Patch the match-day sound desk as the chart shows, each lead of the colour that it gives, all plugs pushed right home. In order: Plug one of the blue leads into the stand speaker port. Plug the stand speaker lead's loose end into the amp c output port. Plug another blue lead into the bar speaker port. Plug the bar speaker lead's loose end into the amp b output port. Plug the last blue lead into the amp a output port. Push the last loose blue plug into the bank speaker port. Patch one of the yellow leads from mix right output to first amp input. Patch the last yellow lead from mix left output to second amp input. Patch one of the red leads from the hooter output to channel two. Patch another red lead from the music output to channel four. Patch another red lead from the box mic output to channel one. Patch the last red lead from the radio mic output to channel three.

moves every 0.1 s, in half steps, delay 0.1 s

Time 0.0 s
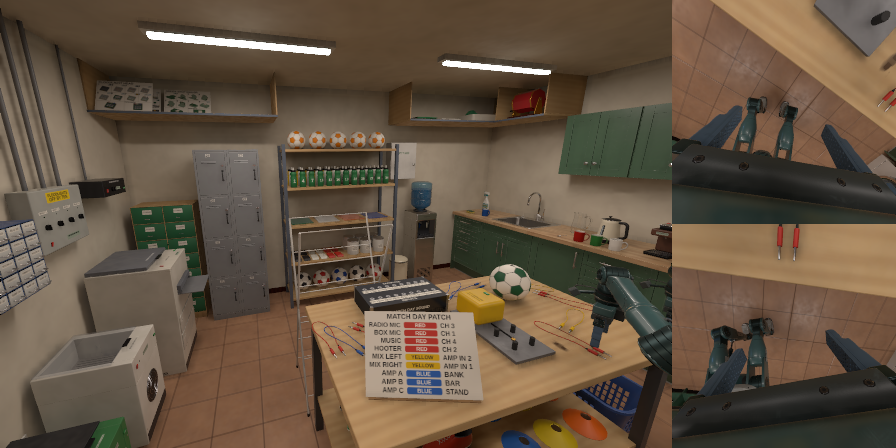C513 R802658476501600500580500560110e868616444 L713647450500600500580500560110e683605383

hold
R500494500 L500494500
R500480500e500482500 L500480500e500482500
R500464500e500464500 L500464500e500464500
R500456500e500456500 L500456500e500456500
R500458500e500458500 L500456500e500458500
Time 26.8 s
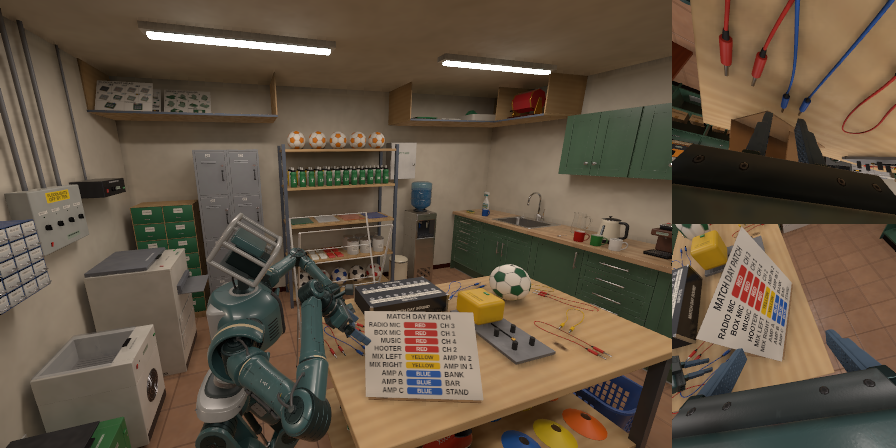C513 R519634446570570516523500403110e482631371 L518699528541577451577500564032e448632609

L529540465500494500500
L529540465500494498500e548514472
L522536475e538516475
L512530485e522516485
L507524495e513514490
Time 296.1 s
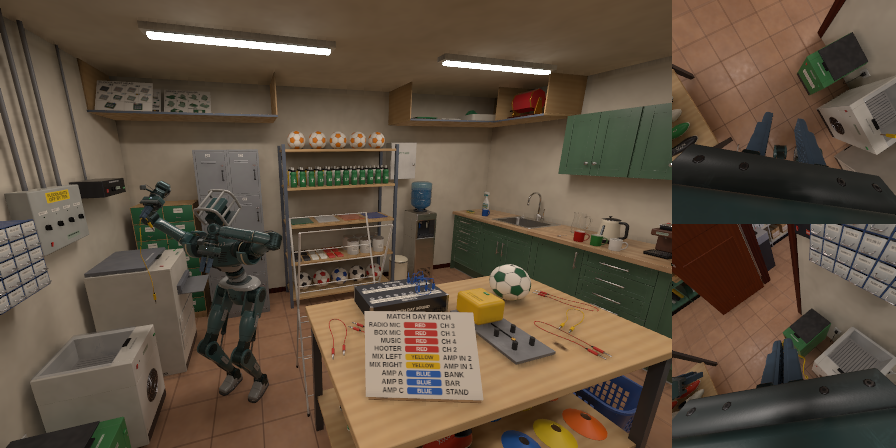C513 R243575612482566427403500524003e206589683 L333638578481590461410500543032e416607605

B504502502
B503502502
B502502502
hold
hold
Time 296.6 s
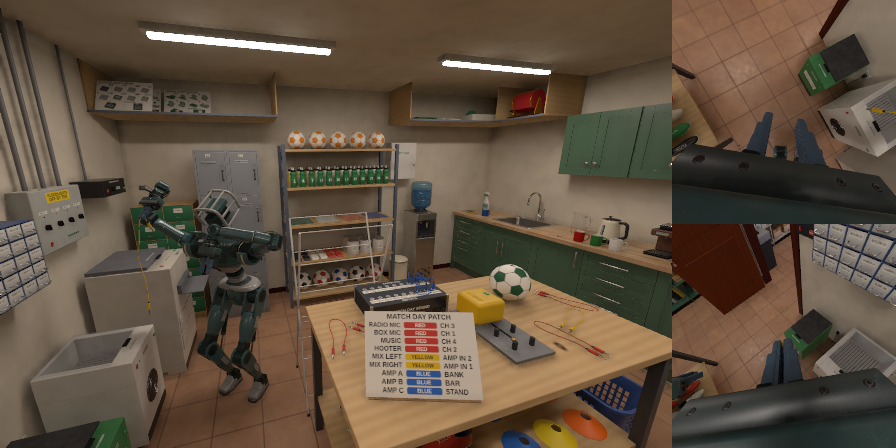C513 R244575610482566427403500524003e206589681 L335638576481590461409500542032e417607604

hold
hold
B501500500
B502501501
hold
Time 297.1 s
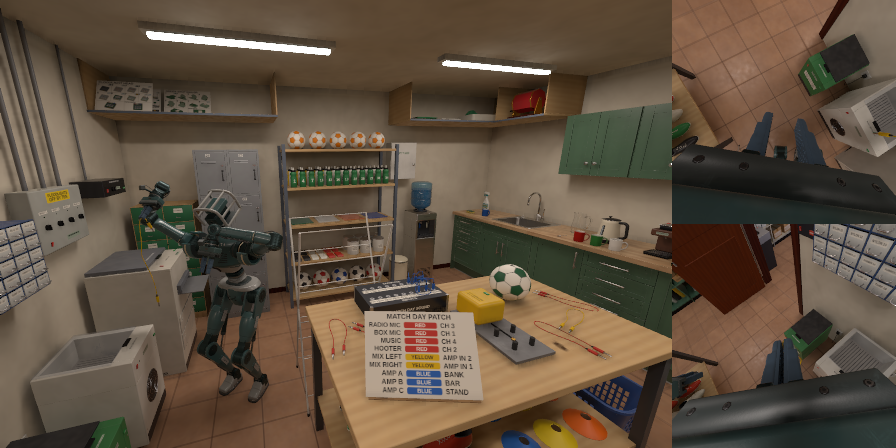C513 R244575610482566427403500524003e206589680 L334638576481590461409500542032e417607604

B502501501
B502501501
B502502502
B503502502
B503502502
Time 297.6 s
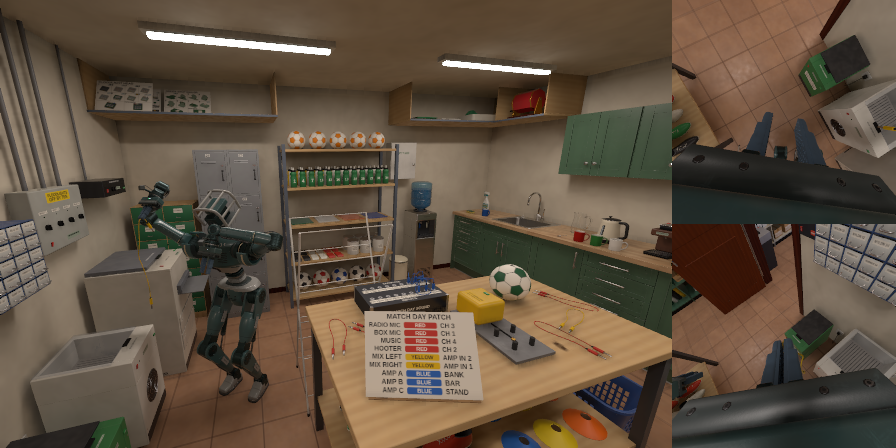C513 R245575608483566427403500523003e206589678 L335638574482590461409500542032e418607603

B503502502
B503502502
B504502502
B504502502
B504502502
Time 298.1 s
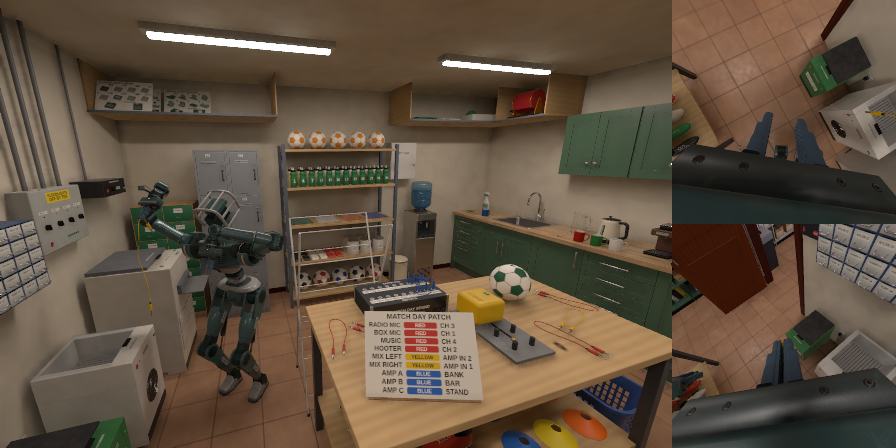C513 R246575605483566427402500522003e207589675 L337638572482590460409500541032e419607602

B504502503
B504503503
B504503503
B504503502
B504503502
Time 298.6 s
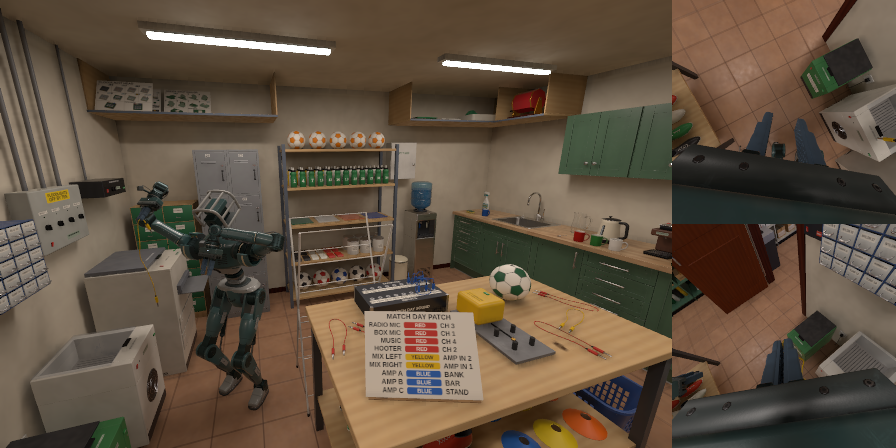C513 R247575601484566427402500521003e208589671 L339638570482590460408500540032e421607600

B505503503
B505503503
B505502503
B504502503
B504503503
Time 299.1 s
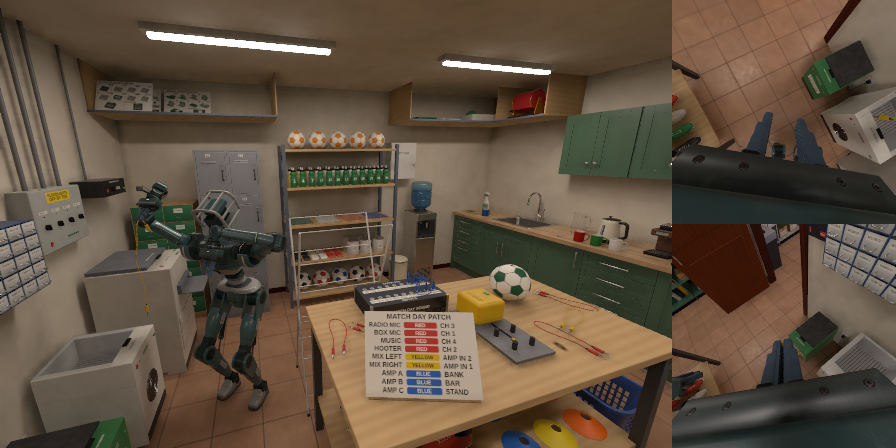C513 R249575598485566426402500520003e208589667 L340638567483590460408500539032e422607598

B504503503
B505503503
B505503502
B504503502
B504502503
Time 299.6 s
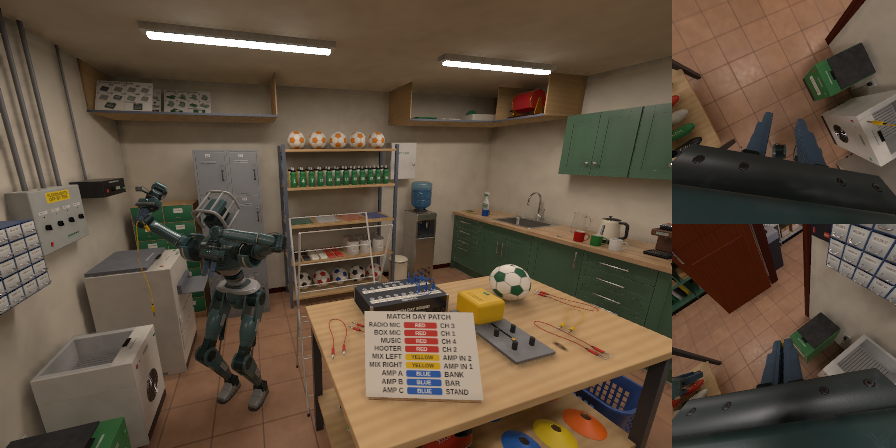C513 R250575594486566426402500519003e210589663 L342638564483590460408500538032e424607597

B504502503
B504502502
B503502502
B503502502
B503502502
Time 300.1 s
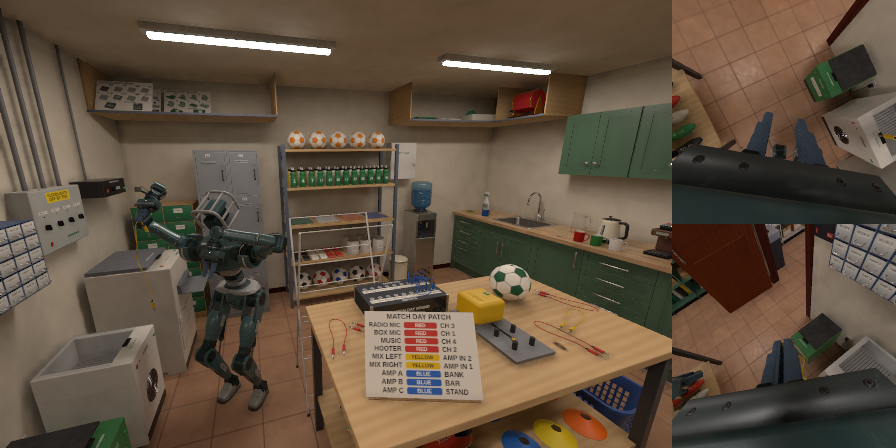C513 R252575591486566426402500518003e210589660 L344638562484590460407500537032e425607595

B503502502
B503502502
B503502501
B502501501
B501501501
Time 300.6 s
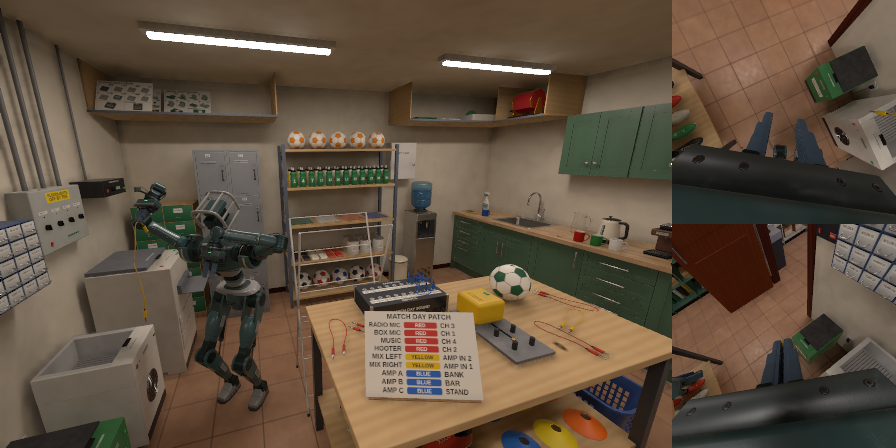C513 R253575589487566426402500518003e211589657 L345638561484590460407500537032e426607594

B501501501
B502501501
hold
hold
hold
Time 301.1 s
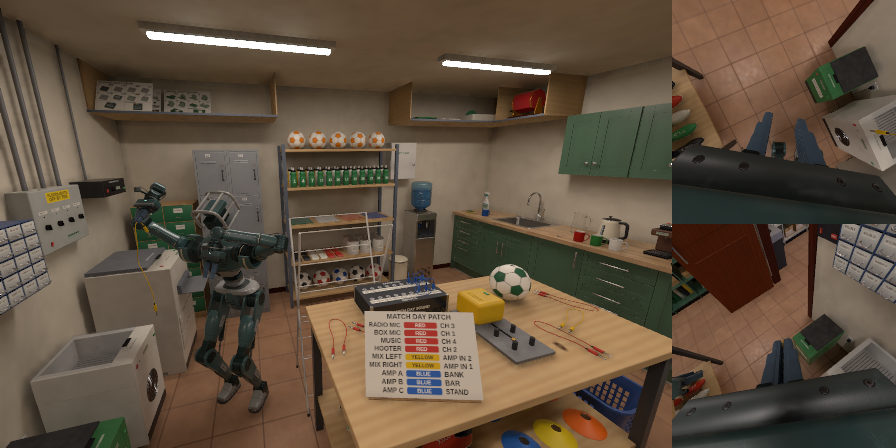C513 R253576588487566426402500517003e211589656 L346638560484590460407500537032e427607594

B503502502
B513508508
B524516515
B530520519
B526517517
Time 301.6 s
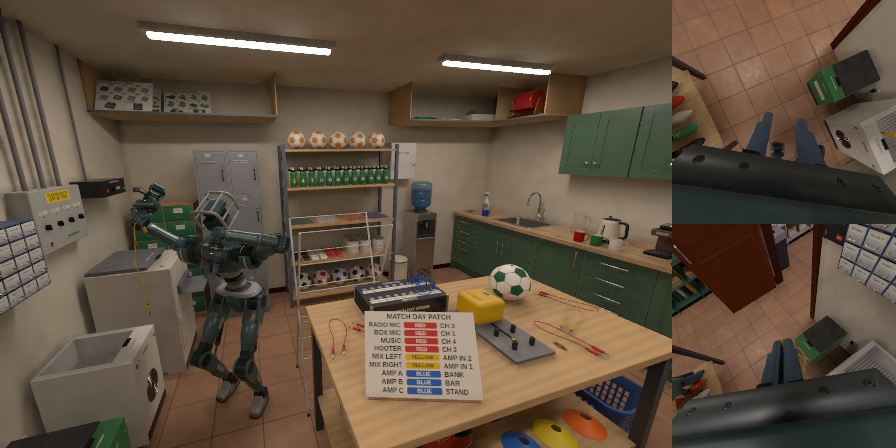C513 R258575578490566425401500514003e215589642 L352638553485590459406500534032e433607588

B515509510
hold
B500500500
hold
B502501501
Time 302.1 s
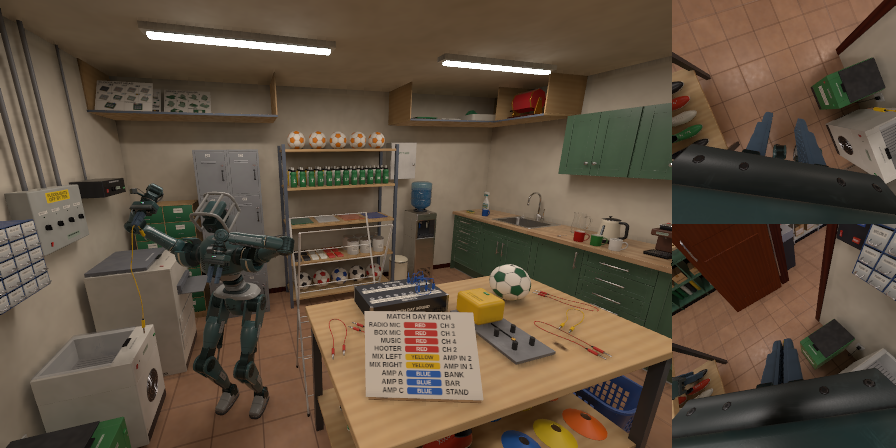C513 R262575570491566425401500512003e217589635 L357638547486590459405500531032e436607585

B504502502
B505503503
B505504504
B506504504
B507504504
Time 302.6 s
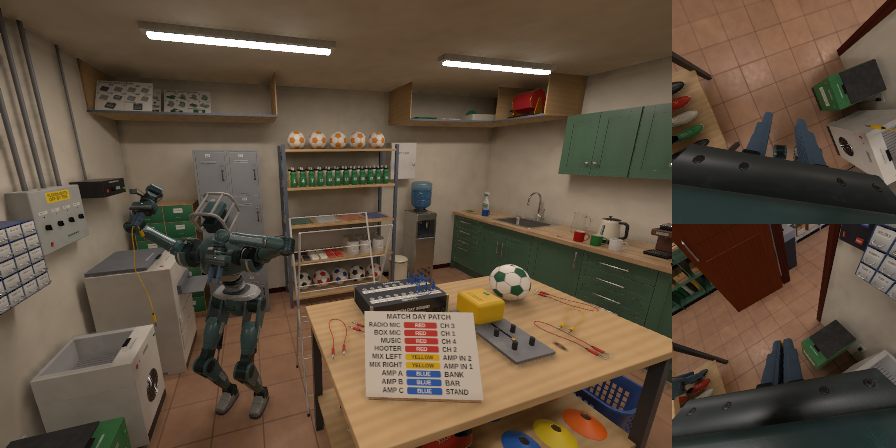C513 R265575566492566425401500511003e218589631 L359638545487590459405500530032e438607584

B507504504
B507505505
B508505505
B509505505
B509505505
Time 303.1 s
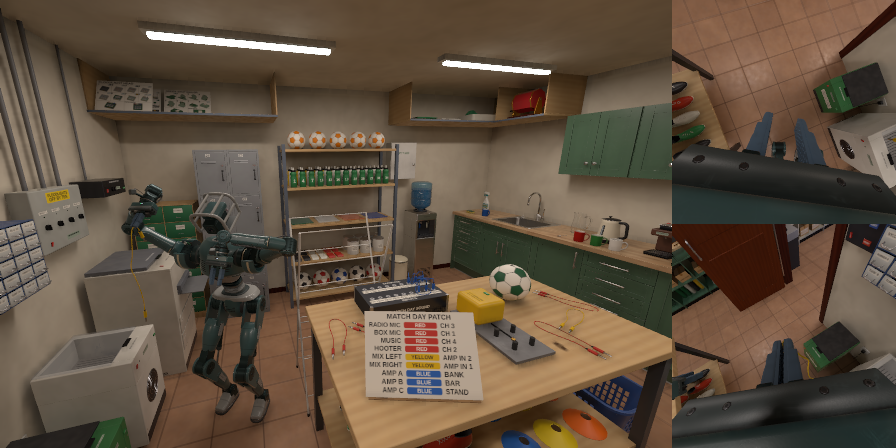C513 R268575561493566425400500509003e220589624 L363638541487590458404500529032e441607581

B509506505
B509506506
B509506506
B508505506
B508505505
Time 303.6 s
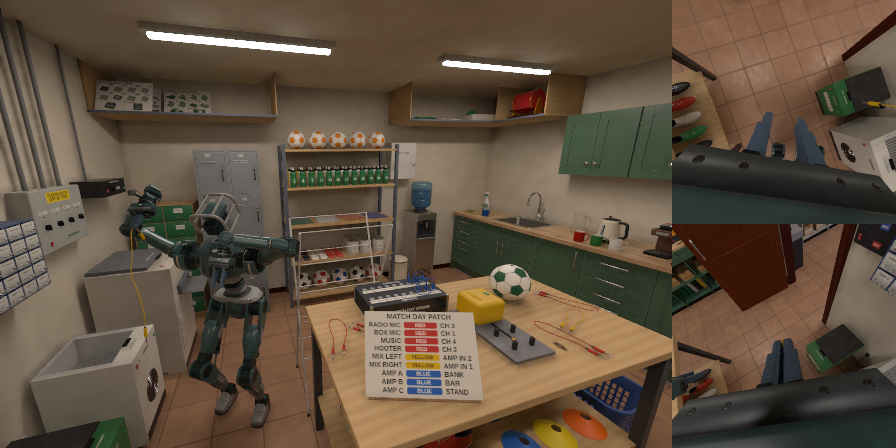C513 R272575554495566425400500507003e223589616 L367638536488590458404500526032e444607578

B508505505
B509505505
B508505505
B507505505
B507504504
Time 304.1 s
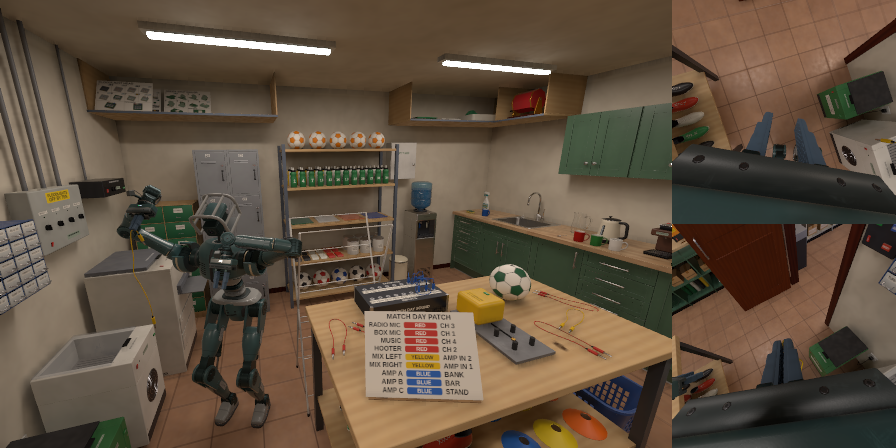C513 R276576547496566425400500505003e226589609 L371638531489590458403500525032e448607575

B506504504
B505503503
B505503503
B504503503
B503502502
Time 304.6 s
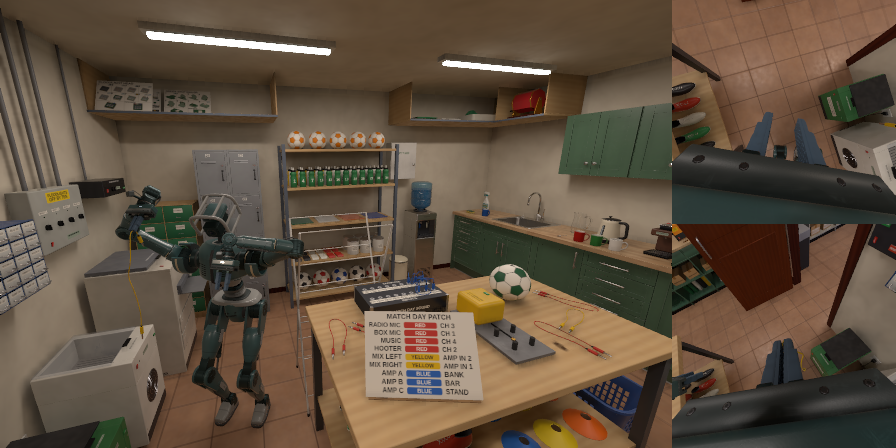C513 R278575543498566425400500503003e227589605 L374638529490590458403500523032e450607573

B502501501
B502501501
hold
hold
hold
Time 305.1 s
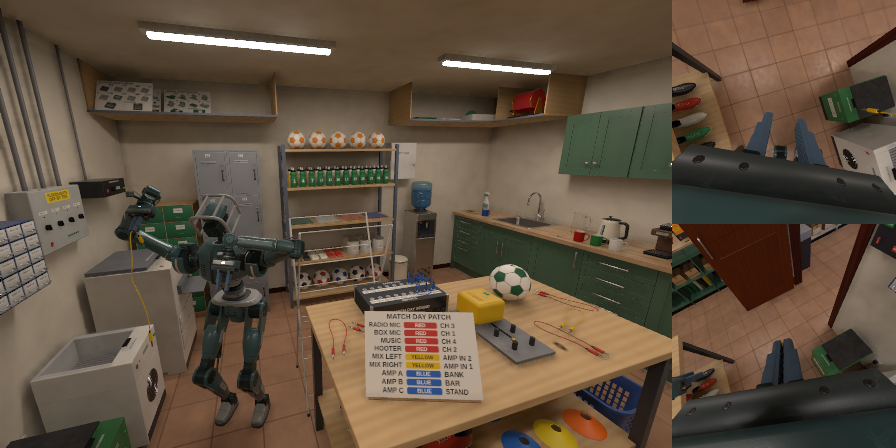C513 R279575542498566425400500503003e228589604 L375638528490590458403500523032e450607573

hold
B501501501
hold
B502501501
B502501501
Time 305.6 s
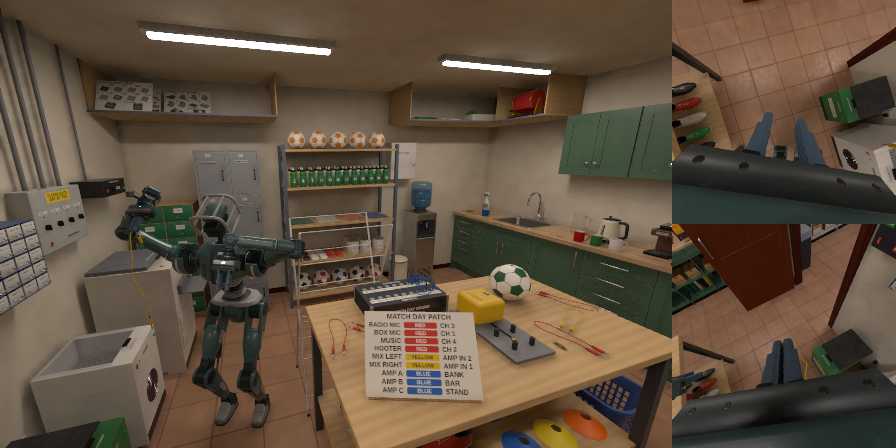C513 R280575542498566425400500503003e228589603 L376638527490590458403500523032e451607572

B503501501
B503502502
B503502502
B503502502
B503502502
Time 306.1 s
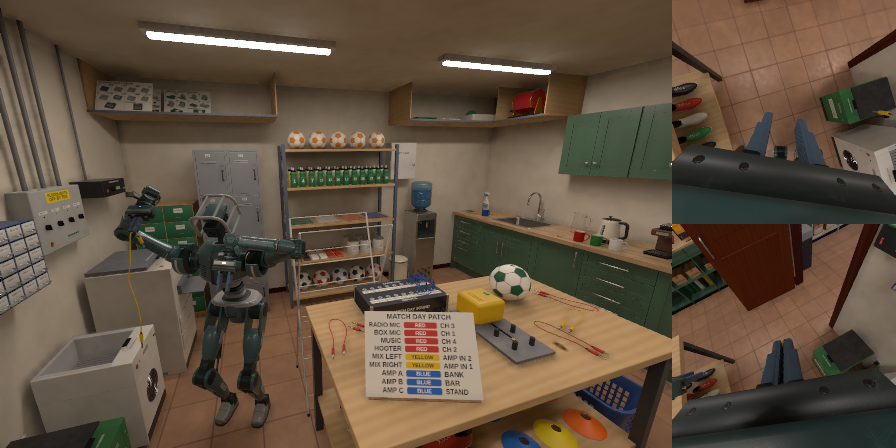C513 R281575540498566425400500502003e229589600 L377638526490590458402500522032e452607571

B503502502
B503502502
B504502502
B504502502
B504503503
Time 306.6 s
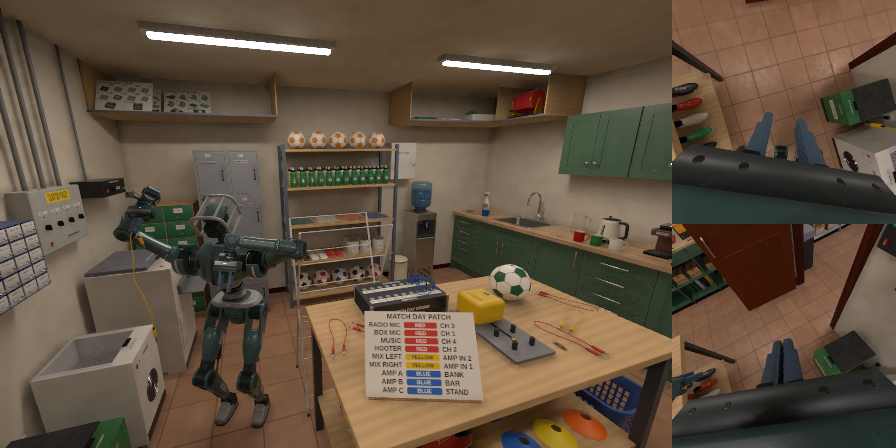C513 R283575537499566425400500501003e230589598 L379638524491590457402500521032e453607570

B504503503
B504503503
B504502503
B505502503
B505503502
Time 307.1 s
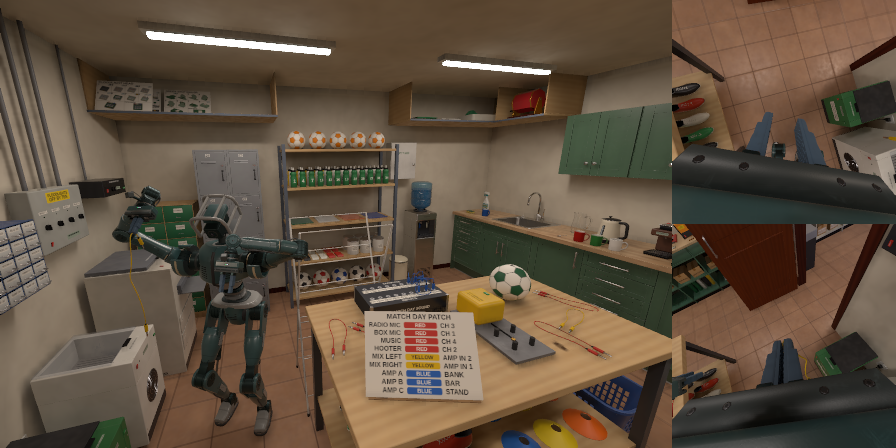C513 R285575534500566425400500500003e232589594 L381638522491590457402500520032e455607569

B505503502
B504503503
B504503503
B504503503
B505503503
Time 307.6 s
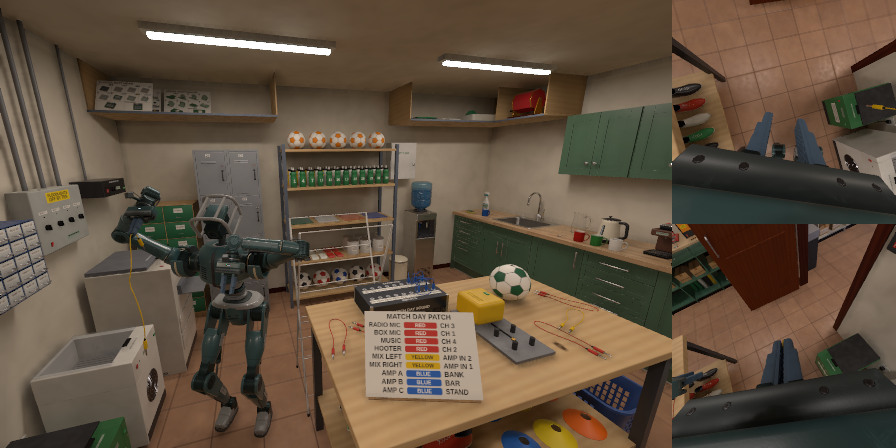C513 R287575531501566425400500499003e234589590 L383638520492590457402500519032e457607568

B505503503
B504502503
B504502502
B504503502
B504503502
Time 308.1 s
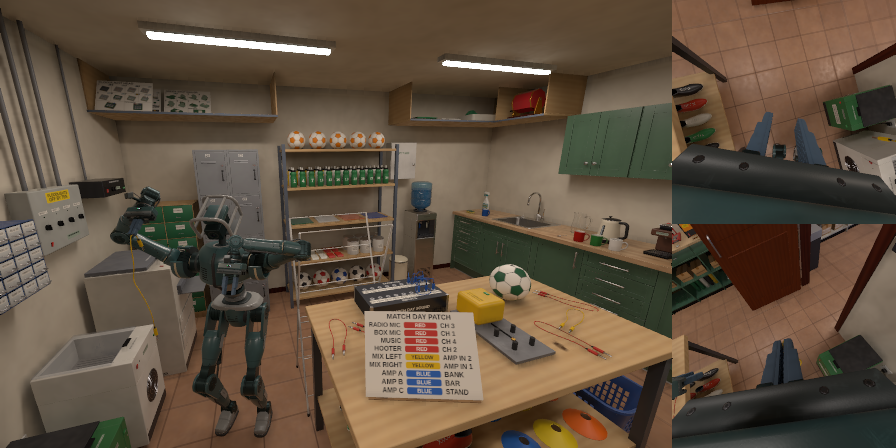C513 R289575528501566425400500498003e235589586 L386638518492590457402500518032e459607566

B504502503
B503502503
B503502502
B503502501
B503502502
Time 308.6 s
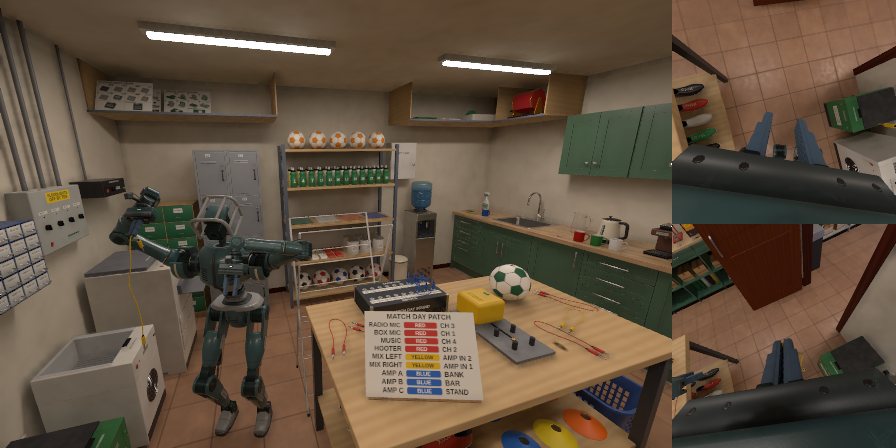C513 R291575525502566425400500497003e237589583 L388638516492590457402500517032e460607565

B503501502
B502501501
B502501501
hold
B501501501
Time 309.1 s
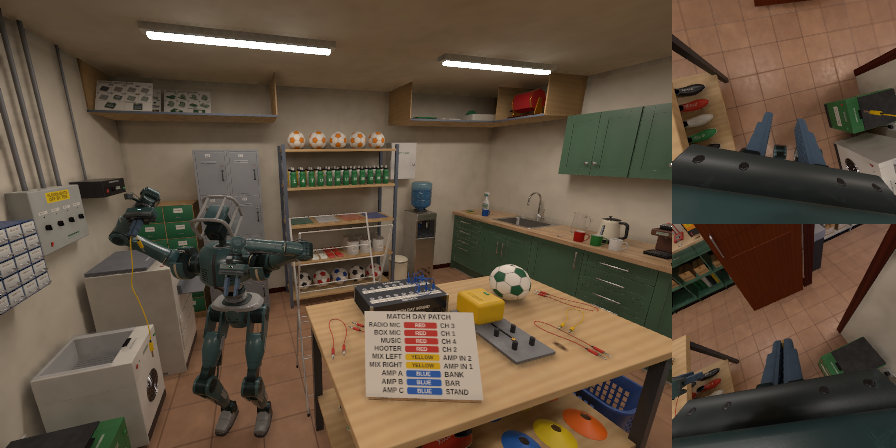C513 R293575523503566425400500497003e237589582 L389638515493590457401500517032e461607565

B501501501
B501501501
hold
B501501500
B506504503
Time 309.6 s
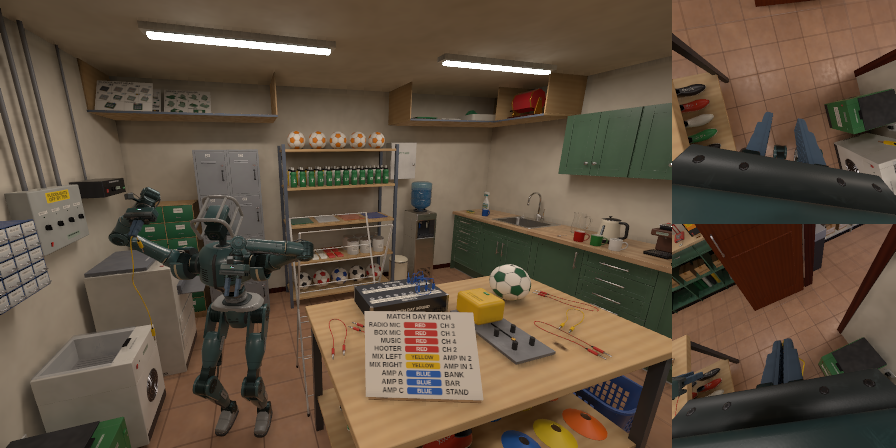C513 R293575523503566425400500497003e238589581 L390638515493590457401500517032e462607564

B514509509
B518511512
B513508508
hold
hold
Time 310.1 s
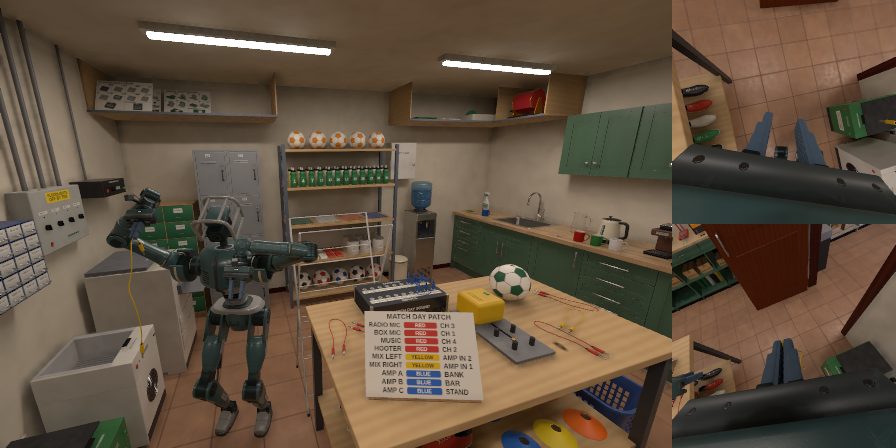C513 R300576514504566425400500494003e243589571 L397638508494590457401500514032e467607561

hold
hold
hold
hold
hold
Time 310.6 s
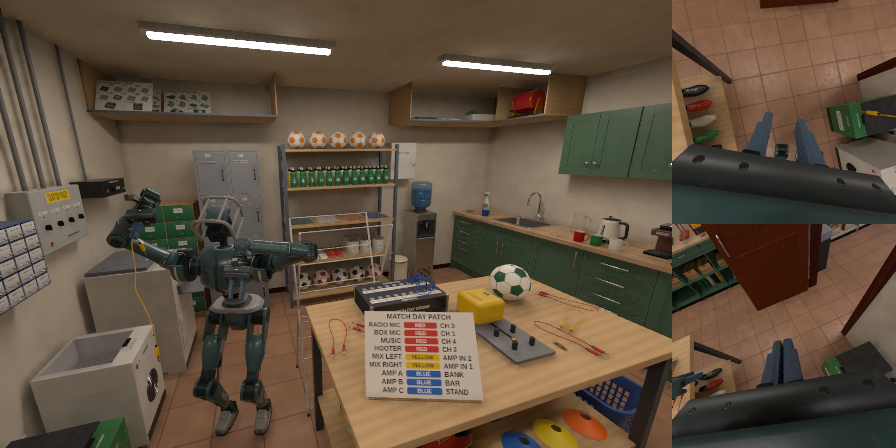C513 R299575515505566425400500494003e242589572 L396638509494590457401500514032e467607561

hold
hold
hold
hold
hold
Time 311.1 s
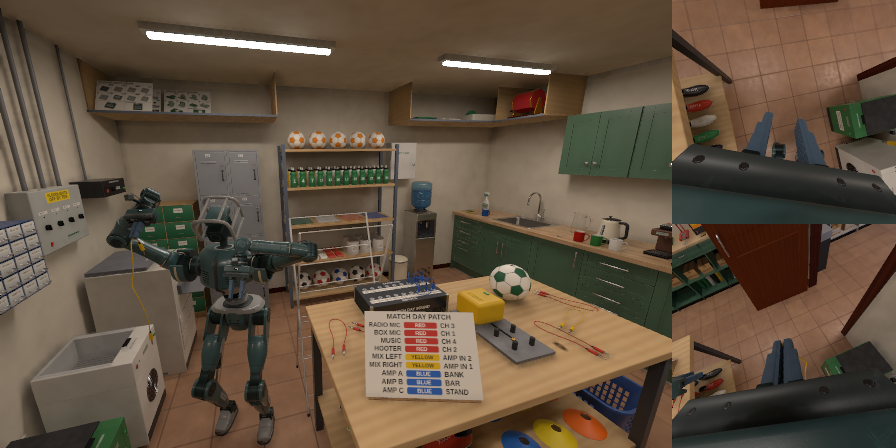C513 R299575515505566425400500494003e242589572 L396638510494590457401500514032e467607561

hold
hold
hold
hold
hold
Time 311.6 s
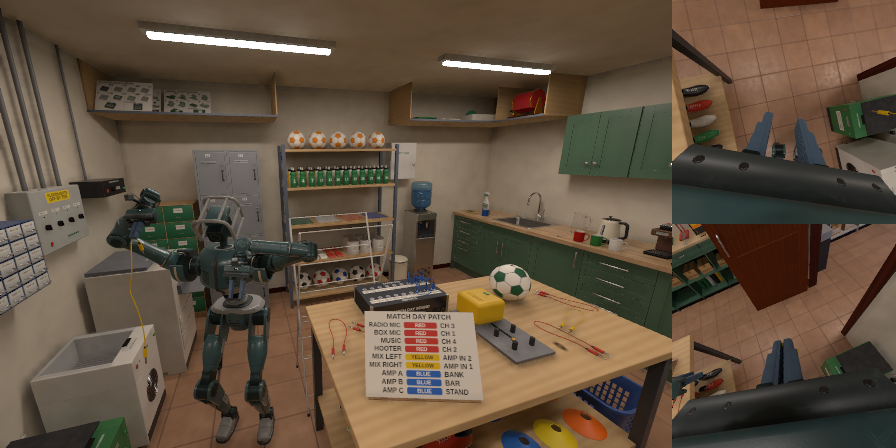C513 R299575515505566425400500494003e242589572 L396638510494590457401500514032e467607561

hold
hold
hold
hold
hold
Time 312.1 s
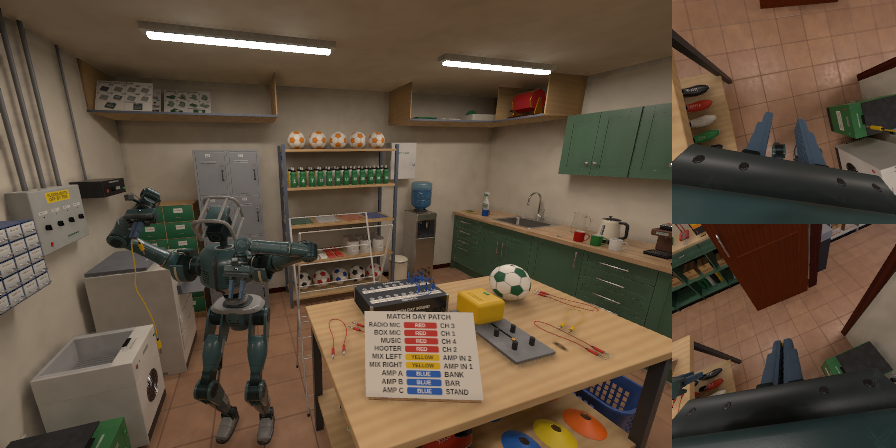C513 R299575515505566425400500494003e242589572 L396638510494590457401500514032e467607561

hold
hold
hold
hold
hold
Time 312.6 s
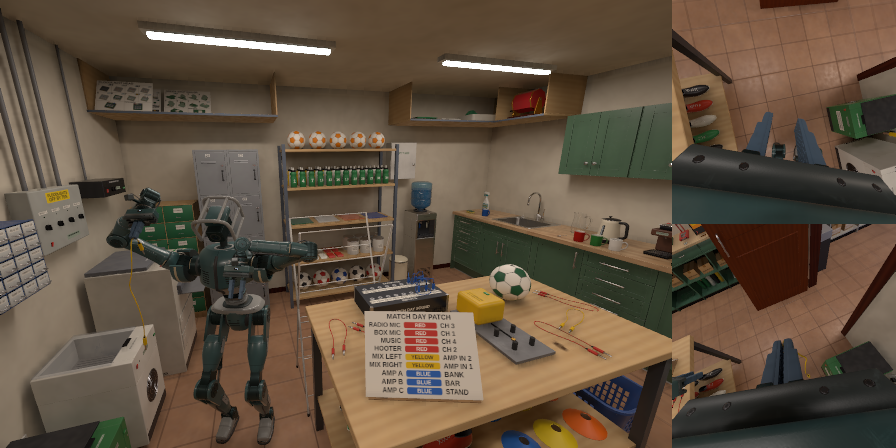C513 R299575515505566425400500494003e242589572 L396638510494590457401500514032e467607561

hold
hold
hold
hold
hold
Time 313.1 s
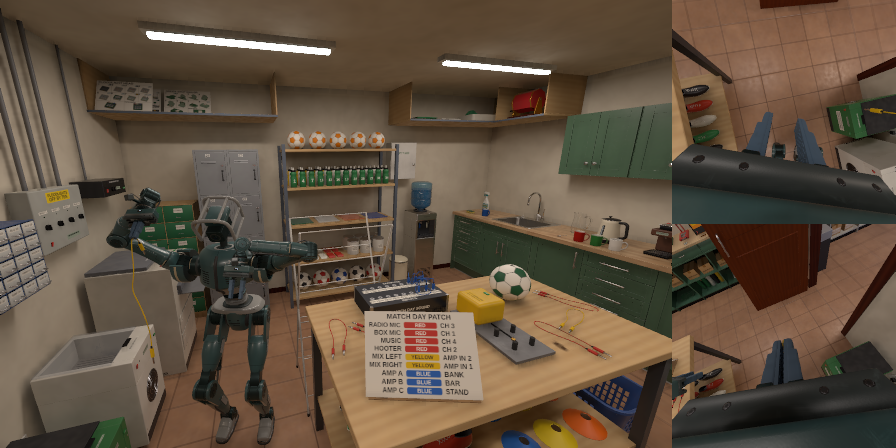C513 R299575515505566425400500494003e242589572 L396638510494590457401500514032e467607561

hold
B502500502
B507499510
B516498521
B525497532
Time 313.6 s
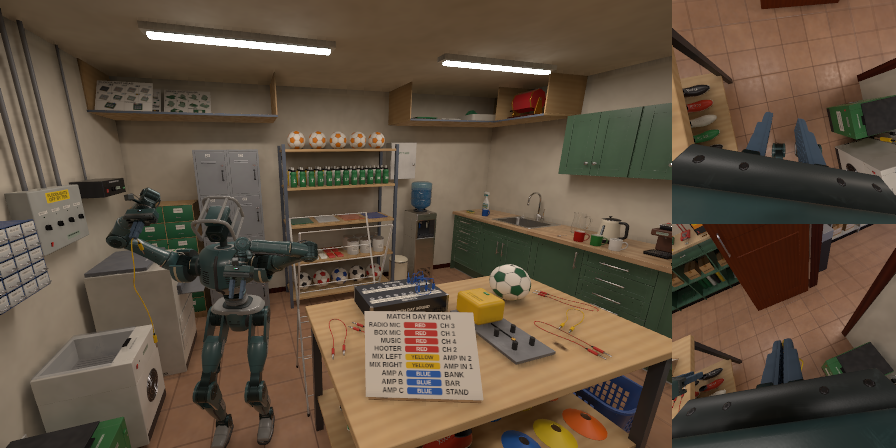C513 R301575513506566425400500492003e243589565 L398638509495590457401500512032e468607562

B533496543
B540496552
B547496560
B552496567
B555495572
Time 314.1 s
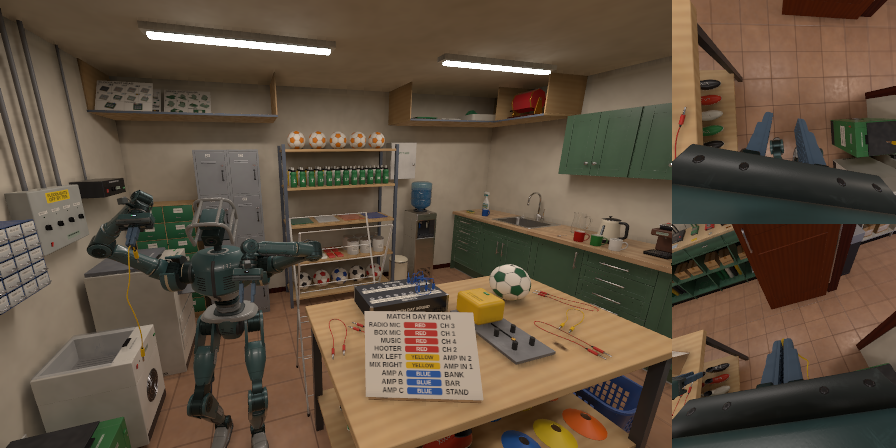C513 R319575483520566428404500473003e254589521 L415638498503590456400500493032e474607564

B558495574
B559496576
B558496576
B557496574
B553496569
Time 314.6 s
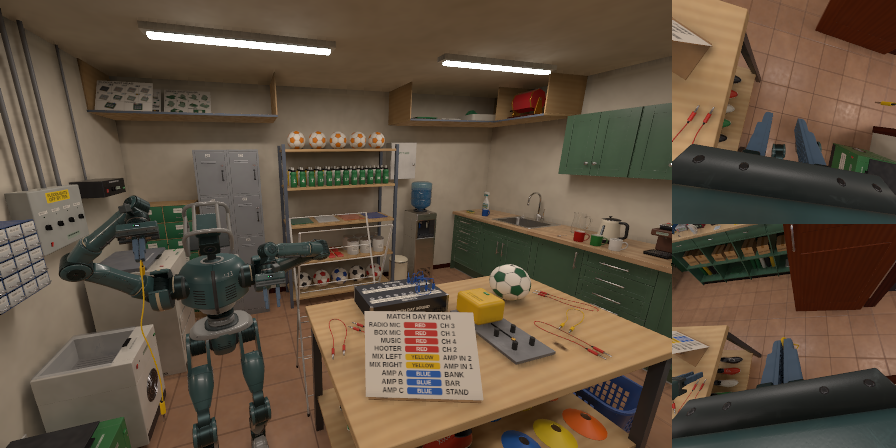C513 R357576447540566437416500446003e283589465 L444638489515590459407500464032e482607570

B548496563
B543496556
B536496547
B528497537
B520498526
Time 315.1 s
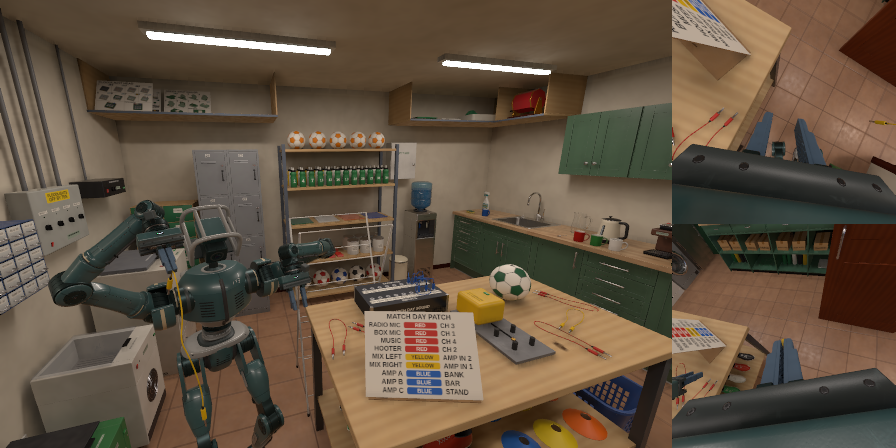C513 R392576429553566447429500429003e313589432 L468638488524590464417500445032e487607575

B511498515
B503498507
B499496508
B498492517
B498486529
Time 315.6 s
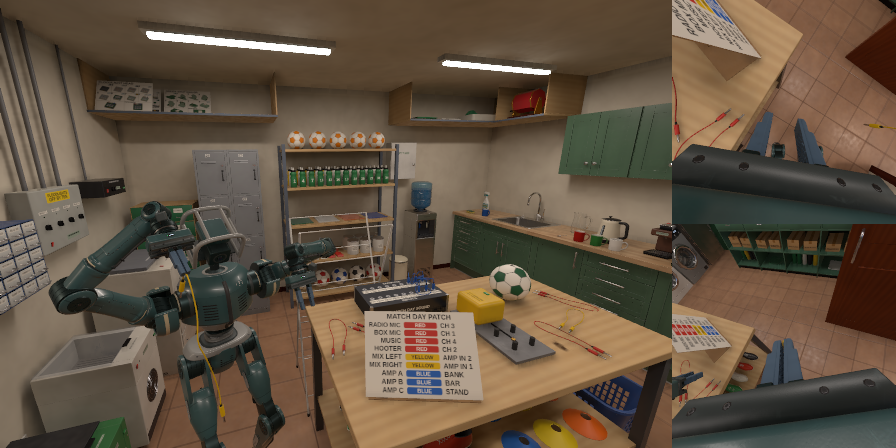C513 R398575427556566450433500426003e318589426 L471638491526590465420500440032e484607578

B498481539
B498476548
B498472557
B497469563
B497467568
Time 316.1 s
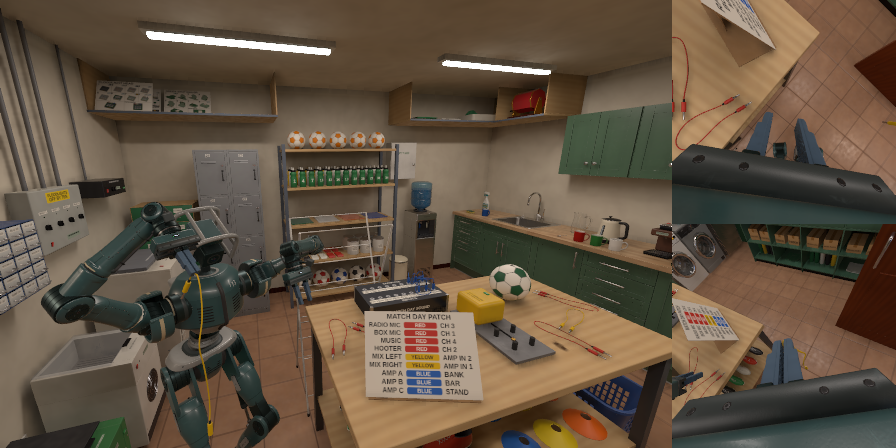C513 R407575427564566461447500415003e329589411 L467638502532590470432500427032e463607591

B497466572
B497464575
B496464575
B496464575
B497465572
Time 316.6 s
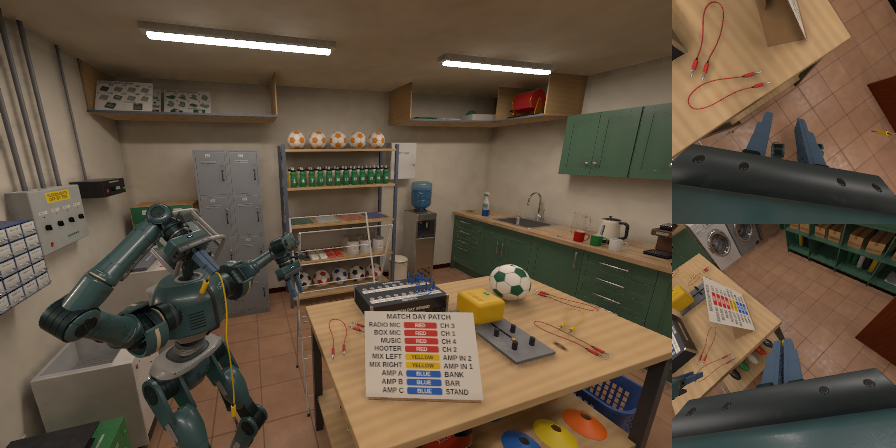C513 R420575430572566480473500404003e350589393 L457638519539590480455500411032e427607604

B497467568
B497470563
B497474556
B497477548
B497481540
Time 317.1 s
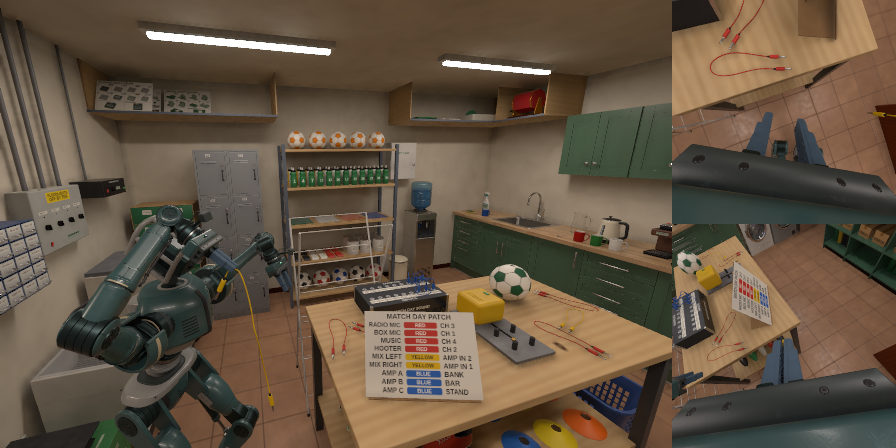C513 R431575435575566498498500400003e371589383 L444638531542590490478500403032e397607606

B498486530
B499491520
B500496509
B505501505
B514506510
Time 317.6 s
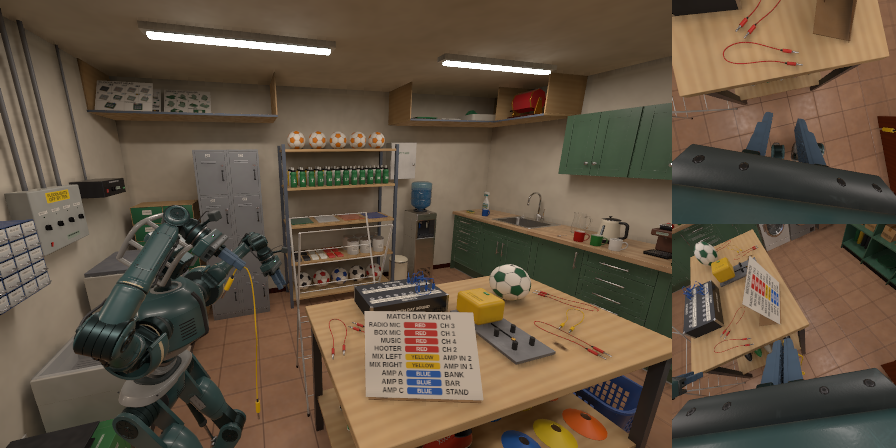C513 R434575438575566505506500400003e378589381 L440638535543590494486500401032e388607606

B526511520
B538515530
B547518537
B553521542
B556523545
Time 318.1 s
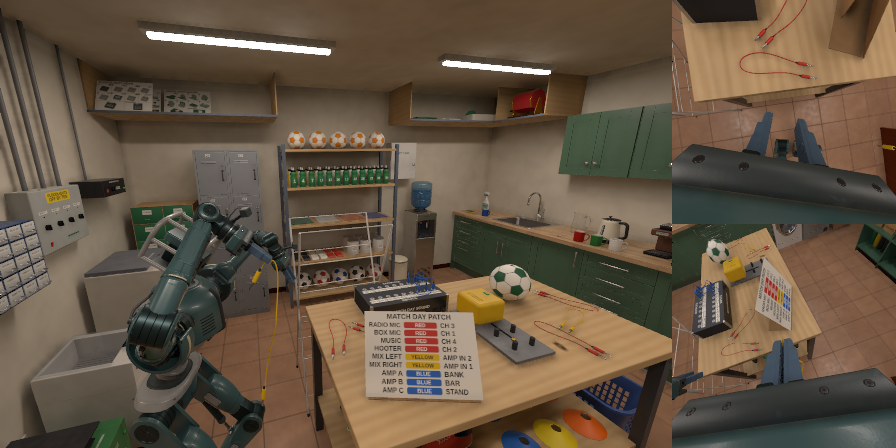C513 R458575456574566512516500401003e412589395 L454638552544590498496500400032e396607620

B557524546
B555523544
B551521540
B544518535
B534514527
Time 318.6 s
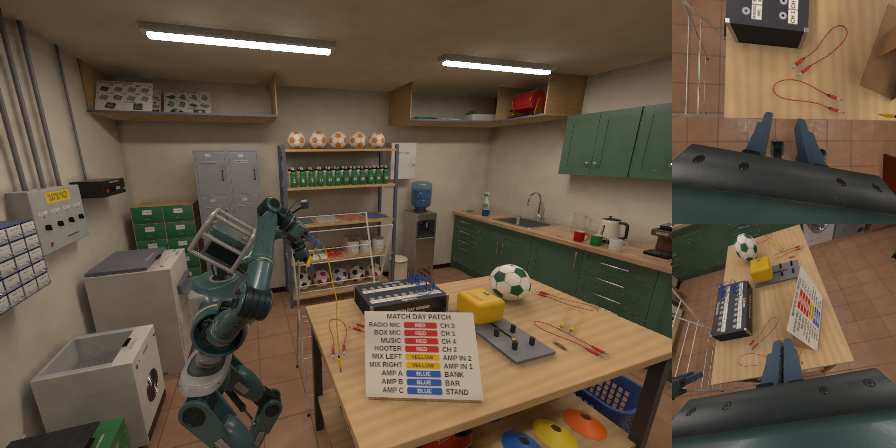C513 R492576489571566524532500405003e455589421 L472638584543590505513500401032e403607640

B524509519
B512504510
hold
hold
hold
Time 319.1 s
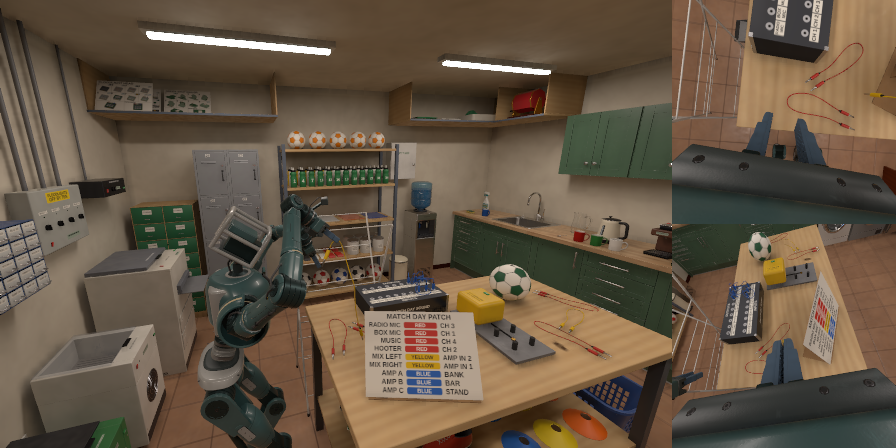C513 R501575500570566528537500407003e464589428 L476638593543590507518500402032e404607644

hold
hold
hold
hold
hold
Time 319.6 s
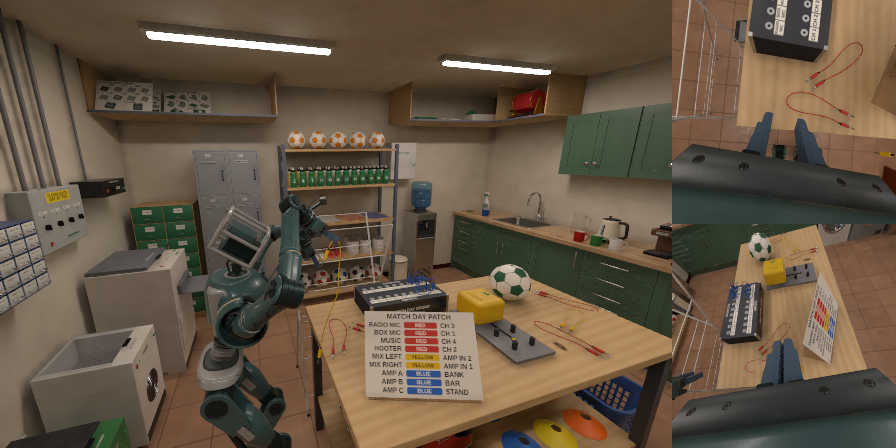C513 R500575499570566528537500407003e464589428 L476638593543590508518500402032e404607644

hold
hold
hold
hold
hold
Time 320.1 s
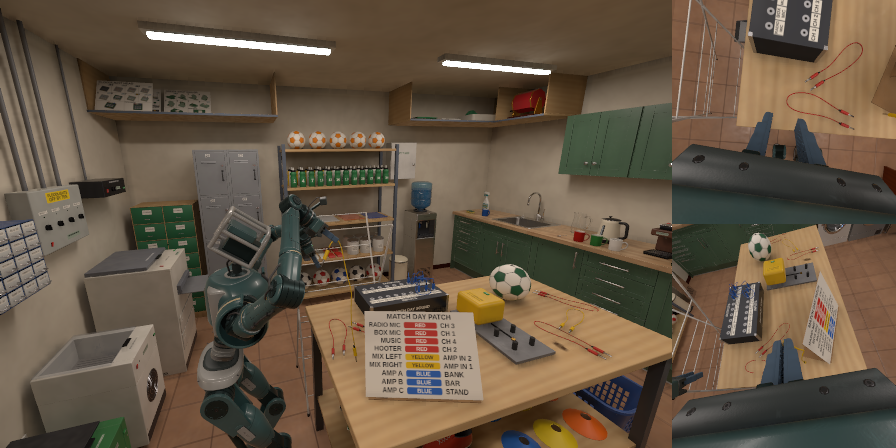C513 R500575500570566528537500407003e464589428 L476638593543590508518500402032e405607644

hold
hold
hold
hold
hold
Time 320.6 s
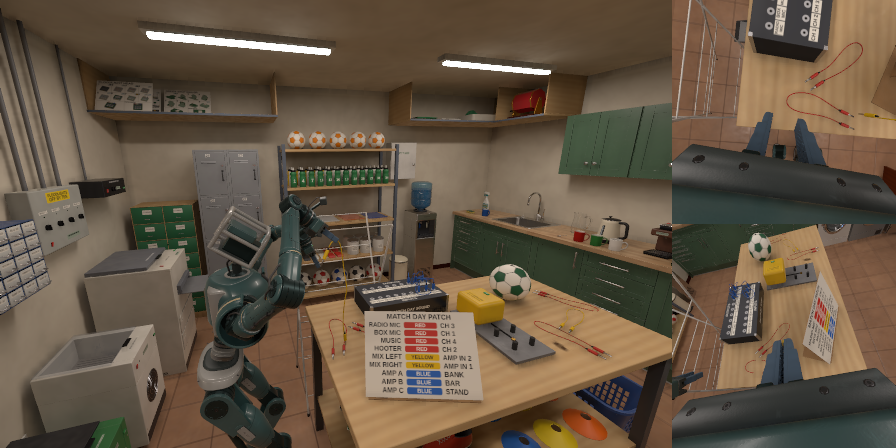C513 R500575500570566528537500407003e464589428 L476638593543590508518500402032e405607644

hold
hold
hold
hold
hold
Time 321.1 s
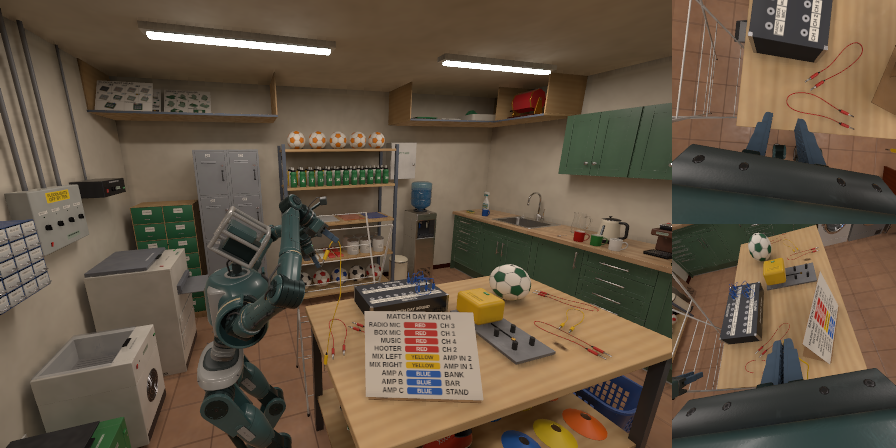C513 R500575500570566528537500407003e464589428 L476638593543590508518500402032e405607644

hold
hold
hold
hold
hold
